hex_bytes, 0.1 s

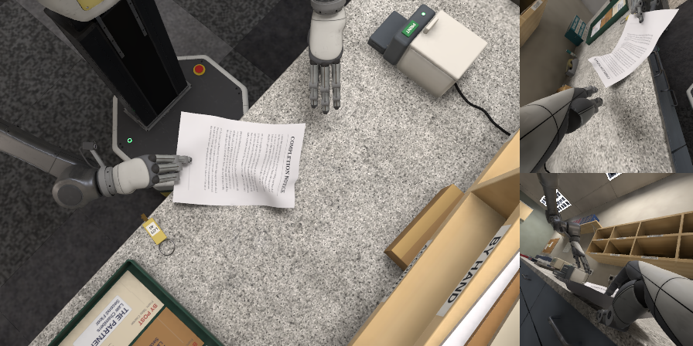R -181 927 244, 76 59 28, 62 -78 -6, 10, tips 16 32 134, 17 69 135, 7 48 79, -11 43 71. L 141 868 457, 25 96 11, 10 -14 99, 40, tips 30 -105 101, 29 -155 104, 4 -166 110, -19 -157 105. Camera 953, -1 97 23, 100 1 0

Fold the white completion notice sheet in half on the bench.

8297E482D7FA82F7EEE8D8008008008008008008008008008008008008008008008008008009DC800800800800800800800800800800800800
